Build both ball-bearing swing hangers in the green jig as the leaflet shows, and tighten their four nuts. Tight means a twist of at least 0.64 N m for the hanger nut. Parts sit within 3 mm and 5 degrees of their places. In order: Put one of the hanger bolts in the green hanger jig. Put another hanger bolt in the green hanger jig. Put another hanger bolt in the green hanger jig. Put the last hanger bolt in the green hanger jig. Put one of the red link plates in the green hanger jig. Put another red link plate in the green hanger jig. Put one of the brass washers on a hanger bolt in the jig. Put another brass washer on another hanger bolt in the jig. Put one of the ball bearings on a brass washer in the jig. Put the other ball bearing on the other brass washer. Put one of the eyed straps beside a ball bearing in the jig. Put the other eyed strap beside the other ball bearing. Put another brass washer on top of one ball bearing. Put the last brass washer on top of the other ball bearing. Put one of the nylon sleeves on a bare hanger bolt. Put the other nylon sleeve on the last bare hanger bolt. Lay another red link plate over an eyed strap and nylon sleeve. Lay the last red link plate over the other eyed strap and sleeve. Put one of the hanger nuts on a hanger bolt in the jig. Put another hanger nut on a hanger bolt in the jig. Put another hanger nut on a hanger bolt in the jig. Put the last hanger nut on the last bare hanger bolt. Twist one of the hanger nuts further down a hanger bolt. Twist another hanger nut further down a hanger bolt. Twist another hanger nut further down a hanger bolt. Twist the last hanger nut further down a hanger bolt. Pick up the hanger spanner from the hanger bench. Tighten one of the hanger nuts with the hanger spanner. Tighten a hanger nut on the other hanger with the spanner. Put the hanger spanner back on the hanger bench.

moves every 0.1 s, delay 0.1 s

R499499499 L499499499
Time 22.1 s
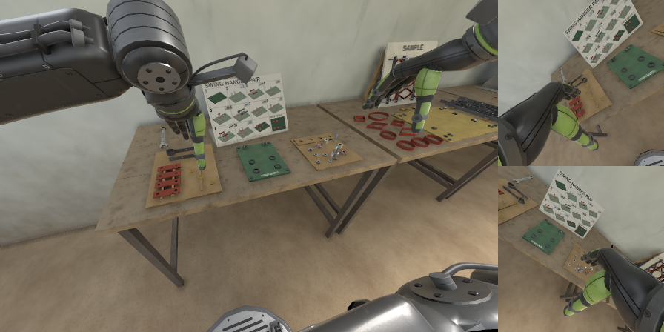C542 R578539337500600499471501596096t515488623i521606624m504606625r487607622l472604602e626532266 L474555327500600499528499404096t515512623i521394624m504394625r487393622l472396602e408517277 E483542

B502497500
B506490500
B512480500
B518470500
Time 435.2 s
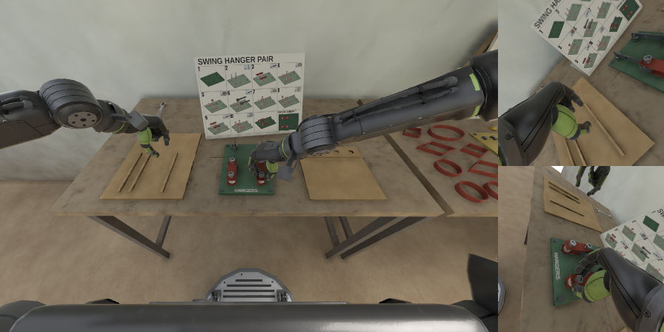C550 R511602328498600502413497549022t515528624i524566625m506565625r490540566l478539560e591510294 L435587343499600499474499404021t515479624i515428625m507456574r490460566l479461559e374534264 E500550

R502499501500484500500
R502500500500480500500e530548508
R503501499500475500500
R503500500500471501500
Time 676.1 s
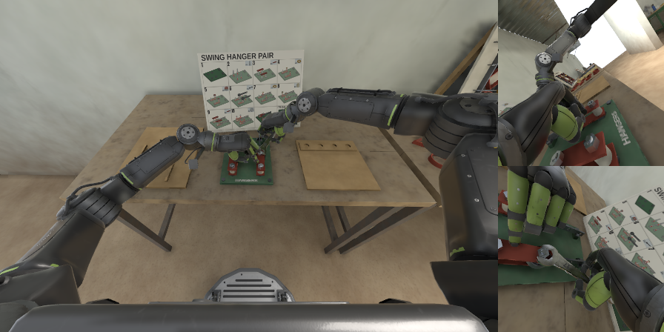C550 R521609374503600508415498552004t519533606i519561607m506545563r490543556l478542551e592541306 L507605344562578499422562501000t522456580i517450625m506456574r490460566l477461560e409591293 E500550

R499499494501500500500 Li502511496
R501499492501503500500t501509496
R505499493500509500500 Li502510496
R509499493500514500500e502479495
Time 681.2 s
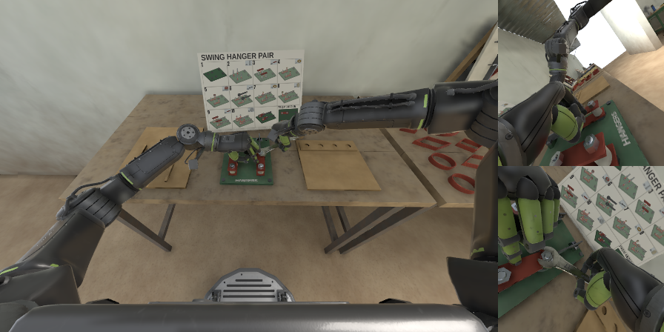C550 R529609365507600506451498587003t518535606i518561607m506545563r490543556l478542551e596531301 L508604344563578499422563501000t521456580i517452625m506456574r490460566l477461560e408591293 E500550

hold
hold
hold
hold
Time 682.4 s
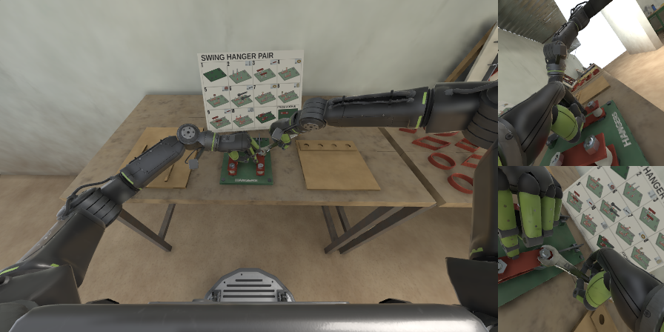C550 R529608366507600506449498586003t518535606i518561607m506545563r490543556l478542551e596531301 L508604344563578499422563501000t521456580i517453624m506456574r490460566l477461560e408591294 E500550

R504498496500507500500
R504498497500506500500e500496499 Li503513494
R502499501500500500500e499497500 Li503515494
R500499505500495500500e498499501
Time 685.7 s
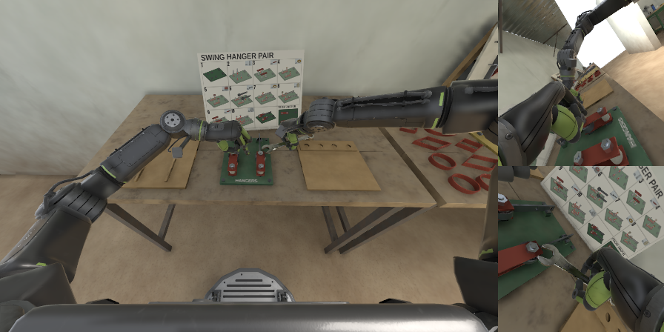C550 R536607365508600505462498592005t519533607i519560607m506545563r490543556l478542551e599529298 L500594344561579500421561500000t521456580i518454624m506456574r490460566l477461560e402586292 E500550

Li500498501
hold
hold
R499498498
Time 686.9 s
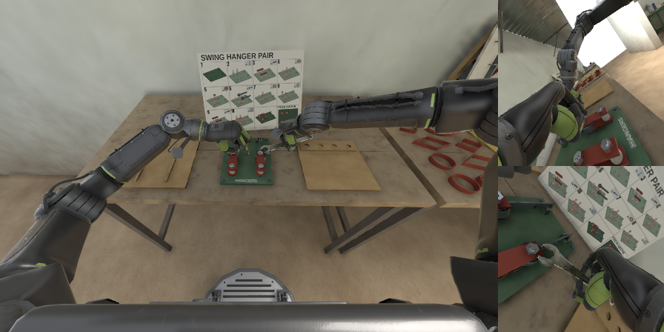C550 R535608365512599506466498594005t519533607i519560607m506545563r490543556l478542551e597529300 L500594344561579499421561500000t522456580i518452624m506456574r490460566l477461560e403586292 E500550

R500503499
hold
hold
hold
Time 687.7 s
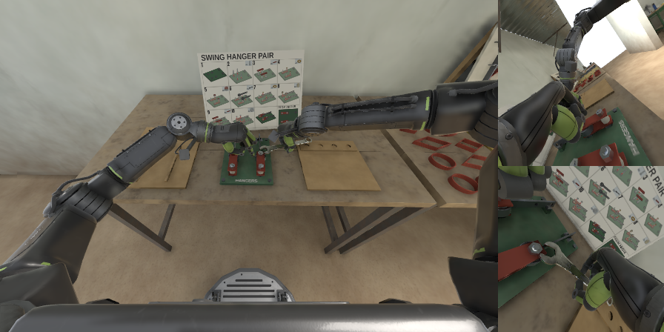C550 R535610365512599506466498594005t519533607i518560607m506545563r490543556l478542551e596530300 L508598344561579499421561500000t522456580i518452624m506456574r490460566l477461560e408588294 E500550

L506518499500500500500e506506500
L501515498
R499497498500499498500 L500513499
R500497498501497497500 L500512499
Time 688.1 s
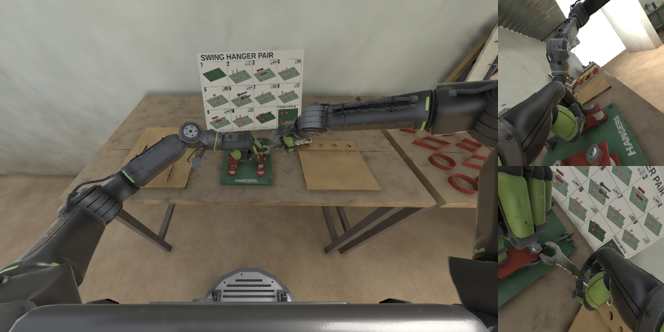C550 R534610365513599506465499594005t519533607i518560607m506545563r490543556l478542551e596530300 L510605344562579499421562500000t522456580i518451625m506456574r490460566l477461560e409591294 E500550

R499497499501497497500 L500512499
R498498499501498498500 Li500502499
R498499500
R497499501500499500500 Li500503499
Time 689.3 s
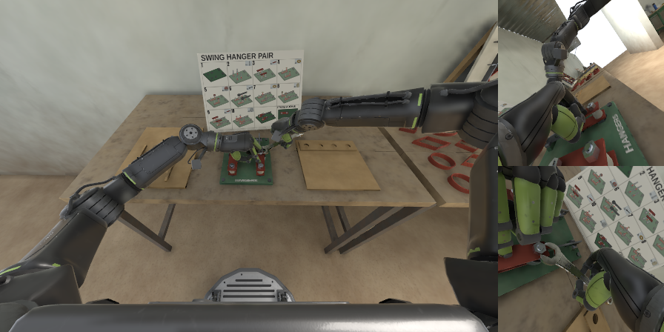C550 R530609369514598511444499583005t518533607i518560607m506545563r490543556l478542551e595532302 L509605344562578500422562500000t522456580i517451625m506456574r490460566l477461560e410592294 E500550

R496498500501495500500 Li501506498
R497498501501496501500
R499499498500500501500
R501499495500504500500 Li501508497
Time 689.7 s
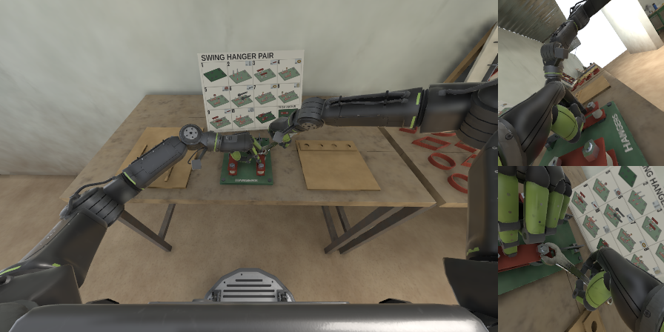C550 R529609370512598512439498579005t518533607i518560608m506545563r490543556l478542551e595532302 L509605344562578500422562500000t522456580i517450625m506456574r490460566l477461560e410592294 E500550

R500499496500503500500
R499499498500500500500
Li501509497
Li501508497
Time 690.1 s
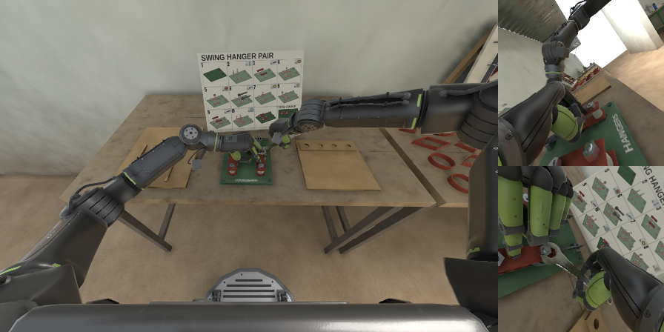C550 R529609368513598512441498581005t518533607i518560607m506545563r490543556l478542551e595532302 L509605344562578500422562500000t522456580i517450625m506456574r490460566l477461560e410592294 E500550

Li501509497
Li502509497
Li502510496
hold
R501499500 Li501510496
R501499501
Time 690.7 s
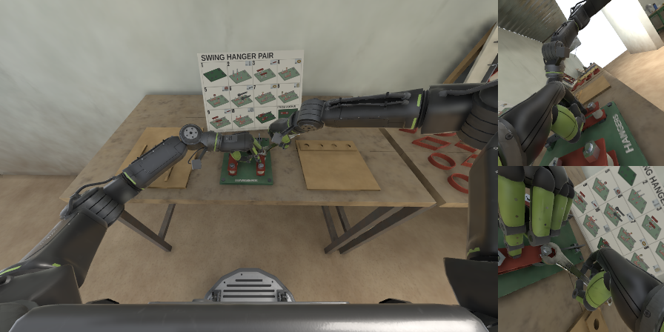C550 R529609368513598512441498581005t518533607i518560607m506545563r490543556l478542551e595532302 L510605344562578499422562500000t522456580i517451625m506456574r490460566l477461560e410592294 E500550

hold
Li502511496
hold
hold
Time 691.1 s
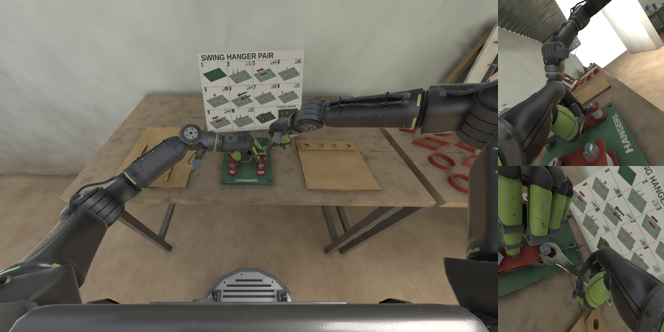C550 R529609369513598512441498581005t518533607i518560607m506545563r490543556l478542551e595532302 L510605344562578500422562500000t522456580i517451625m506456574r490460566l477461560e410592294 E500550

R498499496t501516491i503485492m500500501r500500501 Li502511496
R496499494t502523485i505480486
R498498494500503500500t502524485i505479486
R502498494500507500500r499500499
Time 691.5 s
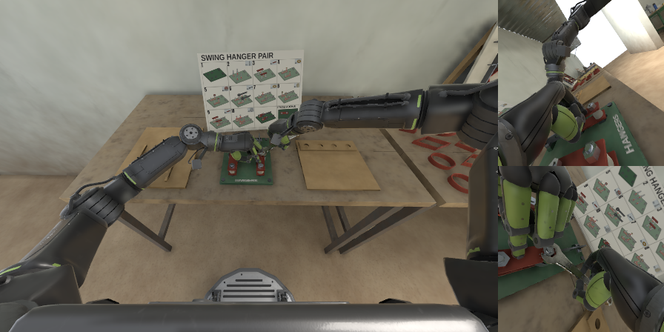C550 R528609367513598511443498582003t518534606i518560607m506545563r490543557l478542551e595532302 L510605344562578500422562500000t522456580i517452625m506456574r490460566l477461560e410592294 E500550

R504499494500509500500m500500499
R504500494500509500500i505478486
R503500496e498496500
Re498496500
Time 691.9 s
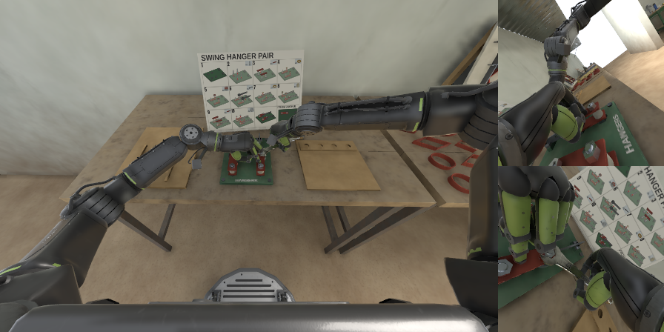C550 R529609365514599510452498588003t517534606i518560607m506545563r489543556l478542551e596532302 L510605344562578500422562500000t522456580i518452625m506456574r490460566l477461560e410592294 E500550

R501499498
hold
hold
Li501511496
R501499499499501500500
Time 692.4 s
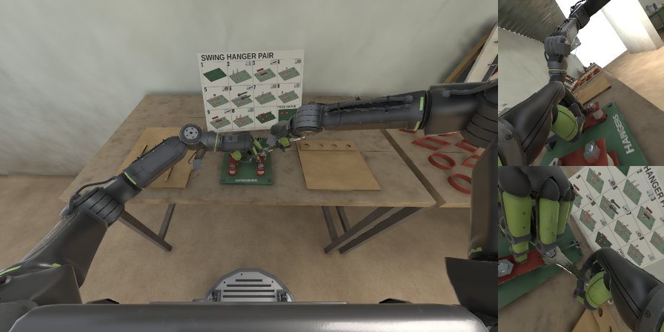C550 R529609365514598510452498588003t517535606i518560607m506545562r489543556l478542551e596531302 L510605344562578499422562500000t522456580i517452625m506456574r490460566l477461560e410592294 E500550

R502499497499503500500
R503499496500505499500 Li501509496
hold
R502500498500501500500
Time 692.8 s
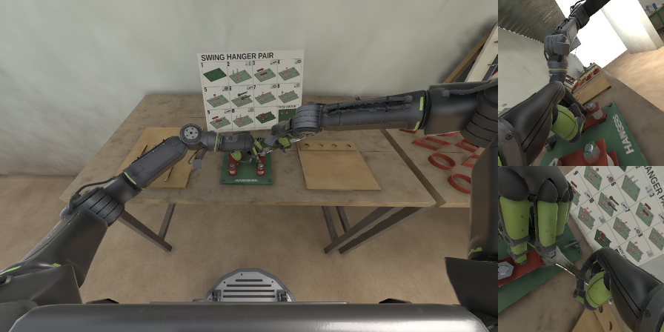C550 R530609364515598509457499590003t517535606i518560607m506545562r489543556l478542551e595531302 L510605344562578500422562500000t521456580i517453624m506456574r490460566l477461560e410592294 E500550

hold
Li501508497
R501499498500501500500
R502499496500504500500
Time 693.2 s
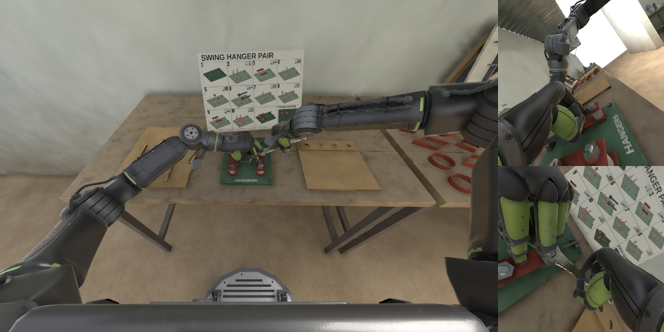C550 R530609363515598509458498591003t517535606i518561608m506545562r489543556l478542551e595531302 L510605344562578500422562500000t521456580i517452624m506456574r490460566l477461560e410592294 E500550

R503500494500506500500
R503500495499505500500
R503501495
hold
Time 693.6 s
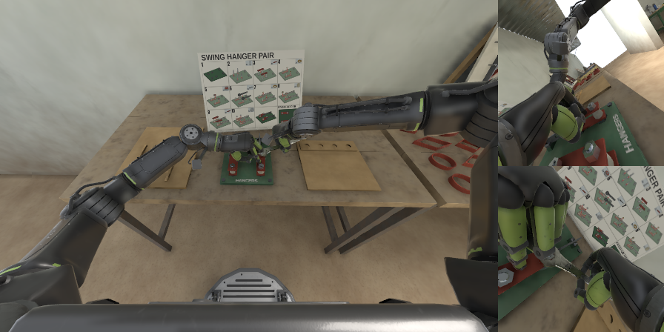C550 R530608362515599507464499593002t516536606i518562608m506545562r489543556l478542551e595531302 L510605344562578499422562500000t521456580i517452625m506456574r490460566l477461560e410592293 E500550

Rt504521487i505477484
hold
R503501497500500499500
hold
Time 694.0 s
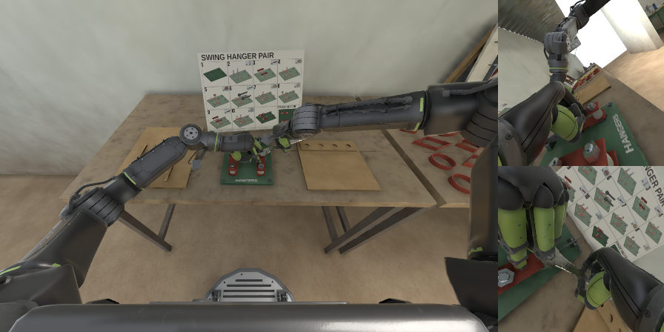C550 R530608363516598507464499593002t516537605i518563609m506545562r489543556l478542551e595531302 L510605344562578499422562500000t521456580i517452625m506456574r490460566l477461560e410592293 E500550

Rt504519488i505475482
hold
Li502510496
hold
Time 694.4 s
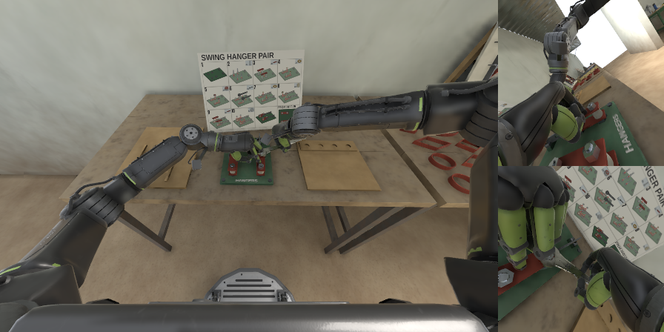C550 R530608363516598507464499593002t517537605i518563609m506545562r489543556l478542551e595531302 L510605344562578499422562500000t521456580i517452625m506456574r490460566l477461560e410592293 E500550

R503501496
hold
Li501512495
Rt505518489
Li502512495
hold
R503502495500501500500
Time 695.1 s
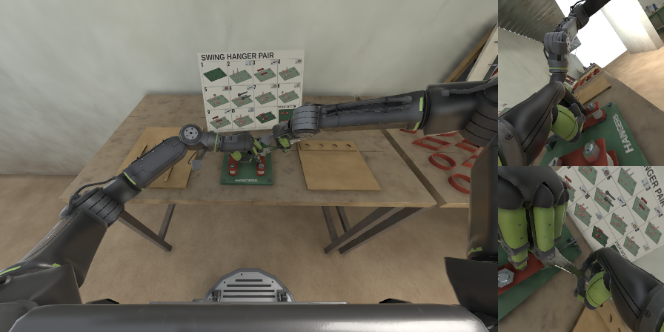C550 R530608362516598507464499593002t517537605i518563609m506545562r489543556l478542551e595531302 L510605344563578499422563500000t522456580i517451625m506456574r490460566l477461560e410592293 E500550

R504501495500502500500 Li502513495
R503501495
hold
hold
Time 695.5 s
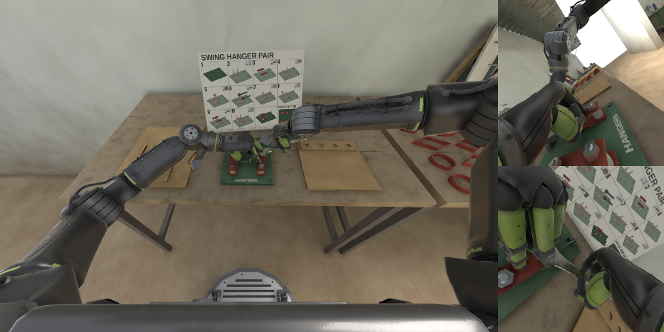C550 R531608362516598507465499594002t517537605i518563609m506545562r489543556l478542551e595531302 L510605344562578499422562500000t521456580i517452625m506456574r490460566l477461560e410592293 E500550

Li502512495
hold
R503502497500499500500
R501501501500493500500
R499501504500489500500
R499501503500492500500 Li502512494
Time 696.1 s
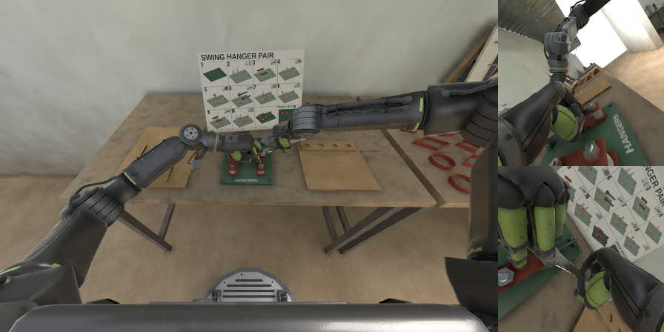C550 R530608364515599508457499590002t518536606i518562608m506545562r489543556l478542551e595531302 L510605344562578500422562500000t522456580i517452625m506456574r490460566l477461560e410592294 E500550

Rt504520489i506476481
R501500500501499500500
R501500500
Li503513494
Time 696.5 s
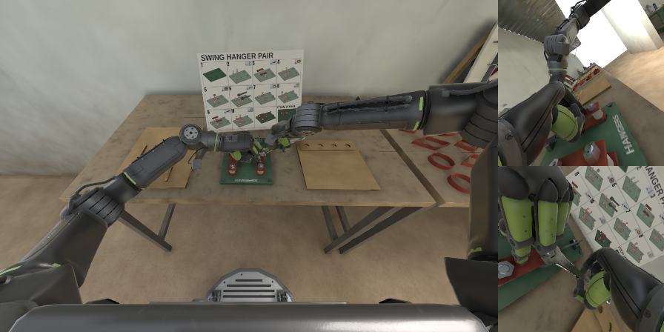C550 R530609364515598509454499589002t518536606i518561608m506545562r489543556l478542551e596532302 L510605344563578500422563500000t522456580i517451624m506456574r490460566l477461560e410592294 E500550

R501500499500501500500 Li503514494
R502499498500504500500
R503498497501505500500
R502499500501500500500 Li503515494
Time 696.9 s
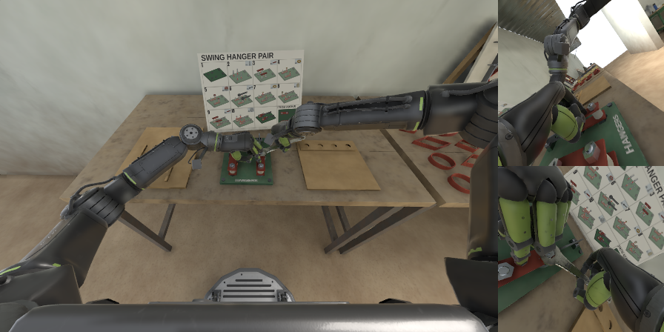C550 R530608363515598508458499591002t518536606i518561608m506545562r489543556l478542551e596532302 L510605344563578499422563500000t522456580i517451625m506456574r490460566l477461560e410592294 E500550

R501499503500495500500 Li503516493
R501499505500494500500 Li503515493
R502498505501496500500 Li503514494
R503499502501500500500
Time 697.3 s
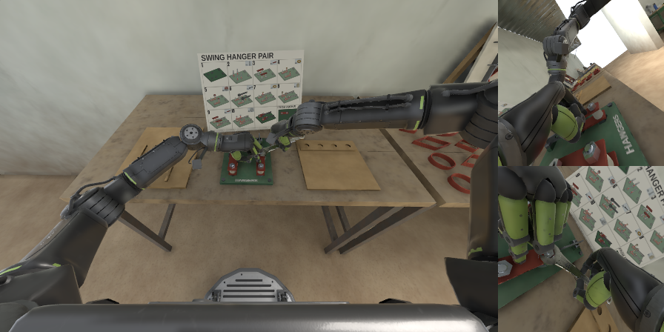C550 R530608365515599509452499588003t518535606i518561608m506545562r489543556l478542551e596532302 L510605344563578500422563500000t522456580i517452625m506456574r490460566l477461560e410592294 E500550

R505499499501505500500e500497499 Li503515493
R507499498501507500500 Li503514494
R506499499501506500500
R505499503501501500500 Li503515494
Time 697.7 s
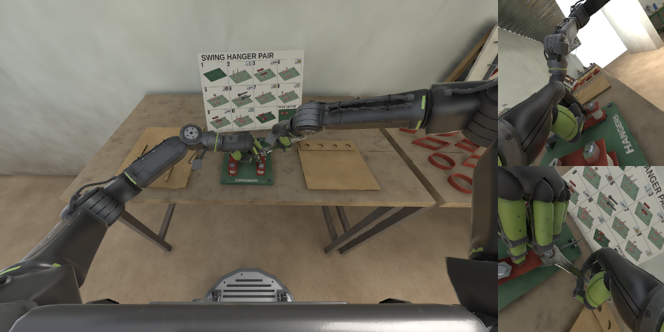C550 R531608364515598508458499591003t518535606i518561608m506545562r489543556l478542551e596531302 L510605344562578500422562500000t522456580i517451625m506456574r490460566l477461560e410592294 E500550

R503499506500496500500
R503499508500494500500
R503499507501495500500 Li502513495
R505499504501501500500
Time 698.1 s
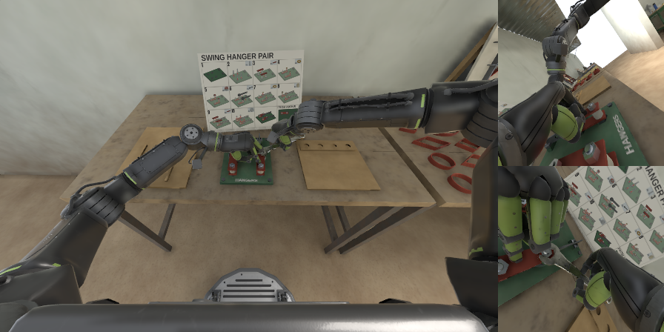C550 R530608366515599509451500587003t519535606i518560608m506545562r489543556l478542551e596531302 L510604345562578500422562500000t521456580i518453624m506456574r490460566l477461560e410592294 E500550

R507499501501506500500
R509499499501507500500 Li499514494
R509499500501506500500
R507499504501500500500
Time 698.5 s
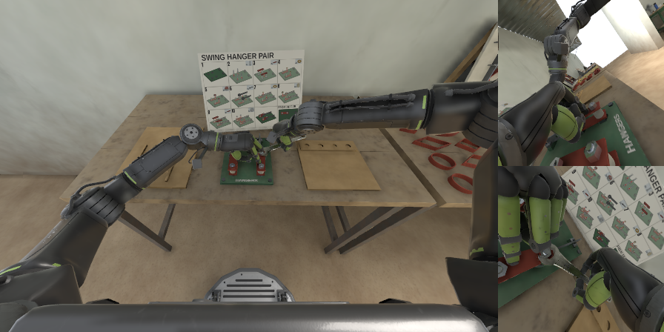C550 R532608365515599508458499591003t519535606i518561608m506545562r489543556l478542551e596531302 L510604345563578500422563500000t521456580i520452625m506456574r490460566l477461560e410592294 E500550

R506500509501496500500t502520490 Li500513494
R509500510
R510499508
R509499506 Li503513494
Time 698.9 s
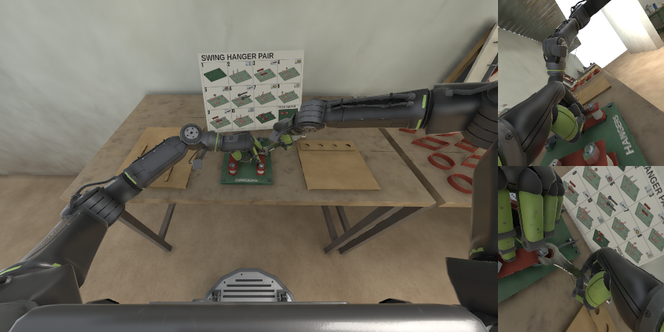C550 R532608367514599509453499588003t520535606i518560608m506545562r489543556l478542551e597532302 L510604345562578500422562500000t521456580i517453624m506456574r490460566l477461560e410592295 E500550

hold
Li503513494
Li503513494
Li503514494
R507500502501502500500
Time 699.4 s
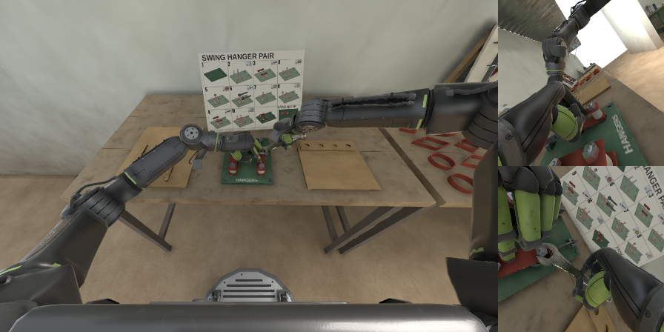C550 R532607367514599509453499588003t520535606i518560608m506545562r489543556l478542551e597532302 L510604344563578500422563501000t521456580i517451625m506456574r490460566l477461560e410592295 E500550

R506500500500503500500
R504500499500503500500e500497499
R503499498501503500500e500497499
R504499498501504500500e501498499
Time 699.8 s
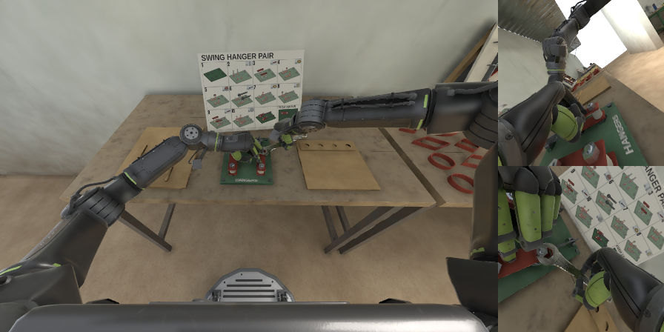C550 R532607366515599508456499590003t520535606i518560608m506545562r489543556l478542551e596531301 L510604344563578499422563500000t521456580i517452625m506456574r490460566l477461560e410592294 E500550

Li503514494
R504500503500499500500
R505501504500497500500
R507501503501500500500
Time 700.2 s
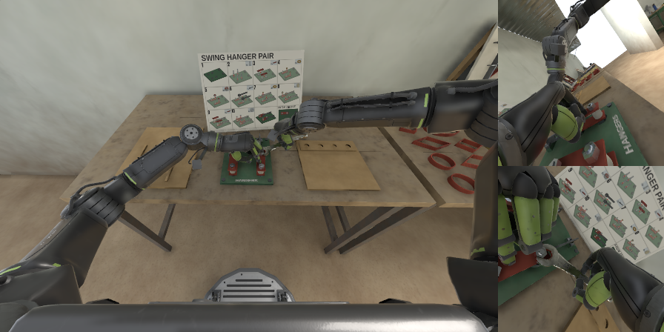C550 R532607366515599508456500590003t519535606i518560608m506545562r489543556l478542551e596531301 L510605344562578499422562500000t521456580i517451625m506456574r490460566l477461560e410592294 E500550

R509500502501504500500 Li503515494
R509500504501502500500t501520490i506477480
R509500507501499500500
R511500507 Li503514494
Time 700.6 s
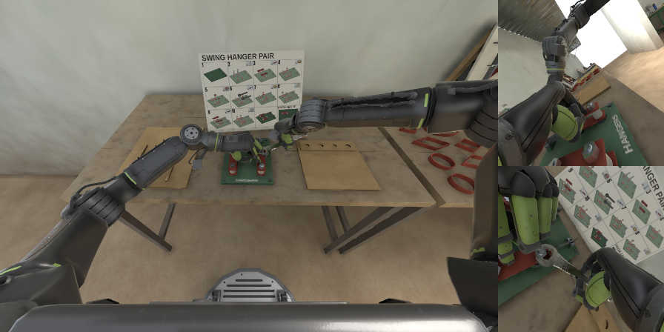C550 R533607367514599508456499590003t520535606i518560607m506545562r489543556l478542551e597531302 L510605344563578500422563501000t521456580i517452625m506456574r490460566l477461560e411592294 E500550

R513500506501503500500 Li503515494
R513500505t501522486i504478486
hold
Li503514494
